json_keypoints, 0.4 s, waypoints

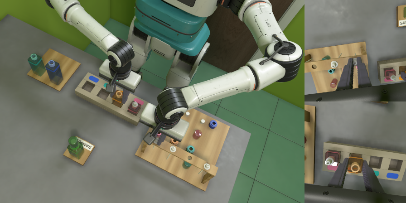R 440 10 80, 0 0 -100, 6 -100 0, 38. L 536 213 150, 0 0 -100, 6 -100 0, 11. Base. Camera 869 256 1008, -46 -13 -88, -49 86 13
{"right": {"points": [439.5, 9.2, 200.5, 437.8, 38.4, 80.5, 441.4, -19.3, 80.4]}, "left": {"points": [536.9, 213.1, 270.5, 537.3, 197.8, 150.4, 535.3, 228.5, 150.5]}, "base": [0.0, 0.0, 0.000]}

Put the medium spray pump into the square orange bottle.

{"right": {"points": [439.5, 9.2, 196.7, 437.1, 45.9, 76.9, 441.9, -26.7, 76.6]}, "left": {"points": [536.2, 212.8, 270.9, 537.1, 199.3, 150.9, 535.5, 227.0, 150.9]}, "base": [-0.1, 0.0, 0.000]}
